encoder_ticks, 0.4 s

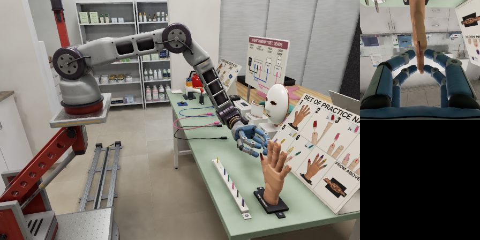R joints 13 74 80 -104 74 64, 825 -391 161, 11 -98 -14, 99 11 1, 17, tips 19 -17 146, 18 17 147, -18 14 146, -18 -14 146. Torso joints 552. Base. Camera 427 -1014 577, 17 90 -40, 98 -20 -3
2200,2885,2953,865,2889,2779,17,19,-17,146,18,17,147,-18,14,146,-18,-14,146,552,0,0,2048

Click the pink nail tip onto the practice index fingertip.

2189,2825,3030,888,2874,2794,16,19,-17,147,18,16,147,-18,16,147,-18,-16,147,552,0,0,2048
